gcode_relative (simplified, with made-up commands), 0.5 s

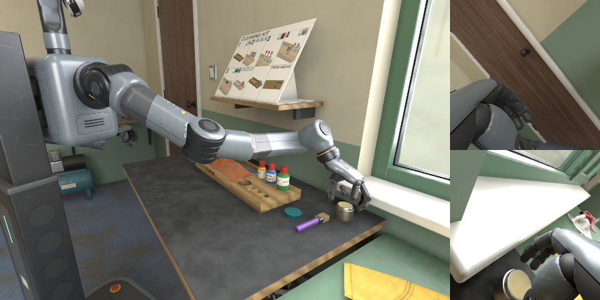R 433 -771 58, 0 0 -100, -8 -100 0, 63, tips 16 7 124, 27 87 125, 6 87 125, -13 40 66. L 432 262 94, 47 18 -86, -81 -30 -50, 25, tips 17 -26 123, 25 -67 124, 6 -67 124, -14 -67 121. Camera -308 -841 417, 79 54 -29, 56 -83 -1

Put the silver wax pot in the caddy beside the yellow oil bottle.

T1 G91 G1 X0.0 Y-0.7 Z-18.4 A-0.3 B-0.3 C0.0 S62.9
T2 G91 G1 X0.0 Y0.0 Z0.0 A0.0 B0.0 C0.0 S24.8
